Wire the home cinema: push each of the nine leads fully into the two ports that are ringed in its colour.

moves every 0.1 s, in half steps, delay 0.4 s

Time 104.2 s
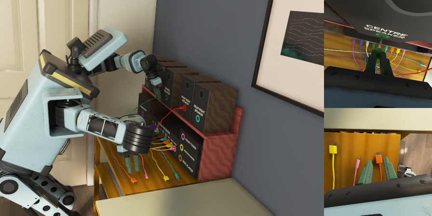C519 R485684544523593470421500438028e489614487 L508627649533593516541501409011e433590690

L524502510
L525502513
L525502513
L527502514
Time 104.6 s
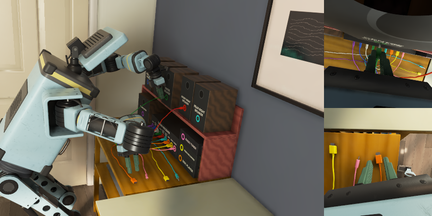C519 R485684544523593470421500438028e489614487 L513627651532593516541501409011e434590688

L531502518501500494500
L531502518501500492500
hold
L517500512503498493500
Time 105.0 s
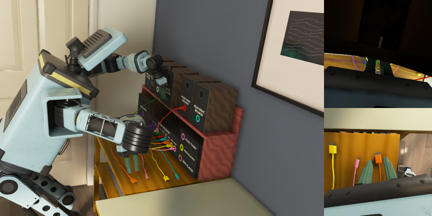C519 R484683544523593470421500438028e489614487 L516627652531594516541502409011e436591686

hold
hold
hold
hold
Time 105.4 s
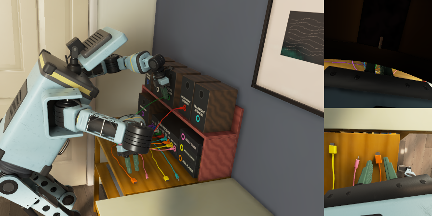C519 R485683544523593470421500438028e489614487 L518627653532594515540501408011e437591685

hold
hold
hold
R504526502500508500500
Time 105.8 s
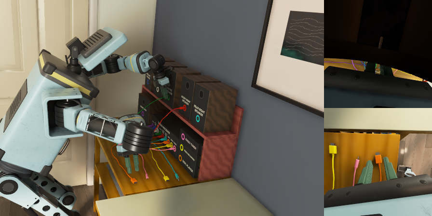C519 R485683544523593470421500438028e489614487 L518627653532594515540501408011e437591685

R506548501499516502500e507518514
R504550502499512502500e508516512
R504538502
R502528501
